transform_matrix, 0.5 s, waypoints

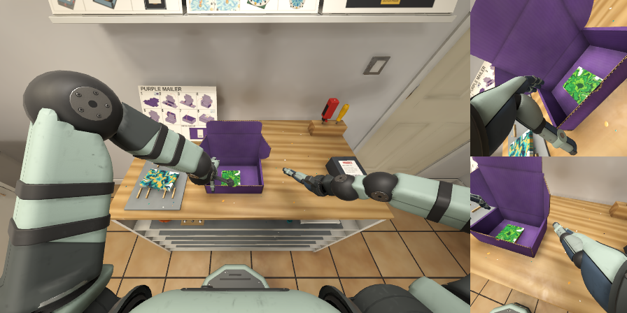R 416 -184 996, -11 66 -74, 96 -10 -24, 23, tips 47 87 62, 22 120 81, 4 126 89, -15 121 82. L 482 79 972, 2 0 -100, -100 4 -2, 81, tips 12 24 95, 18 -103 96, 3 -103 97, -11 -104 94. Base. Head 0 50. Camera 130 -3 1522, 64 0 -77, 0 -100 0
right matrix: 0.237 0.965 -0.114 0.416 0.742 -0.104 0.662 -0.184 0.627 -0.241 -0.741 0.996; gripper: 0.023; thumb: 0.047 0.087 0.062; index: 0.022 0.120 0.081; middle: 0.004 0.126 0.089; ring: -0.015 0.121 0.082
left matrix: -0.042 -0.999 0.016 0.482 -0.999 0.042 0.002 0.079 -0.003 -0.016 -1.000 0.972; gripper: 0.081; thumb: 0.012 0.024 0.095; index: 0.018 -0.103 0.096; middle: 0.003 -0.103 0.097; ring: -0.011 -0.104 0.094
base: 0.000 0.000 0.000
head: 0.002 0.874

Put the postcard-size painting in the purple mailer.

right matrix: 0.237 0.965 -0.115 0.417 0.743 -0.104 0.661 -0.183 0.626 -0.242 -0.742 0.996; middle: 0.004 0.130 0.085; ring: -0.015 0.122 0.082
left matrix: -0.109 -0.994 0.012 0.478 -0.994 0.109 -0.006 0.209 0.005 -0.012 -1.000 0.970; thumb: 0.013 0.024 0.095; index: 0.017 -0.103 0.096; ring: -0.011 -0.104 0.093
head: 0.005 0.873
